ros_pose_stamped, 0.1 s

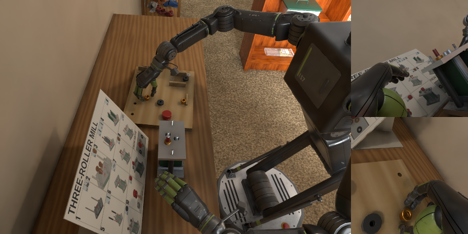R 620 -279 45, 0 0 -100, 94 34 -1, 34, tips 15 22 125, 24 72 125, 7 71 126, -10 40 66, -21 39 59. L 581 206 107, 44 -67 -60, -42 44 -80, 96, tips 15 12 123, 21 -106 124, 4 -106 125, -13 -107 122, -28 -104 102. Base. Camera 668 555 839, -14 -65 -74, -99 16 5
right_pose: {position: {x: 0.6198, y: -0.2786, z: 0.0447}, orientation: {x: -0.575, y: -0.818, z: 0.003, w: 0.001}}
right_gripper: {position: 0.0342}
right_thumb: {thumb_x: 0.0148, thumb_y: 0.0223, thumb_z: 0.1247}
right_index: {index_x: 0.0236, index_y: 0.0717, index_z: 0.1251}
right_middle: {middle_x: 0.0066, middle_y: 0.0713, middle_z: 0.1255}
right_ring: {ring_x: -0.0103, ring_y: 0.0404, ring_z: 0.0661}
right_little: {little_x: -0.0211, little_y: 0.0394, little_z: 0.0594}
left_pose: {position: {x: 0.5810, y: 0.2058, z: 0.1070}, orientation: {x: -0.302, y: 0.841, z: -0.437, w: 0.104}}
left_gripper: {position: 0.0960}
left_thumb: {thumb_x: 0.0150, thumb_y: 0.0120, thumb_z: 0.1231}
left_index: {index_x: 0.0211, index_y: -0.1057, index_z: 0.1242}
left_middle: {middle_x: 0.0040, middle_y: -0.1062, middle_z: 0.1253}
left_ring: {ring_x: -0.0125, ring_y: -0.1069, ring_z: 0.1215}
left_little: {little_x: -0.0281, little_y: -0.1044, little_z: 0.1022}
base: {forward: 0.0000, left: 0.0000, turn_left: 0.000}

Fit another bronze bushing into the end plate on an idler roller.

right_pose: {position: {x: 0.6198, y: -0.2787, z: 0.0447}, orientation: {x: -0.575, y: -0.818, z: 0.003, w: 0.001}}
right_gripper: {position: 0.0045}
right_thumb: {thumb_x: 0.0148, thumb_y: 0.0303, thumb_z: 0.1247}
right_index: {index_x: 0.0236, index_y: 0.0608, index_z: 0.1251}
right_middle: {middle_x: 0.0066, middle_y: 0.0603, middle_z: 0.1254}
right_ring: {ring_x: -0.0104, ring_y: 0.0406, ring_z: 0.0657}
right_little: {little_x: -0.0213, little_y: 0.0393, little_z: 0.0589}
left_pose: {position: {x: 0.5812, y: 0.2059, z: 0.1068}, orientation: {x: -0.302, y: 0.841, z: -0.437, w: 0.103}}
left_thumb: {thumb_x: 0.0150, thumb_y: 0.0119, thumb_z: 0.1231}
left_index: {index_x: 0.0211, index_y: -0.1056, index_z: 0.1242}
base: {forward: 0.0000, left: 0.0001, turn_left: 0.000}
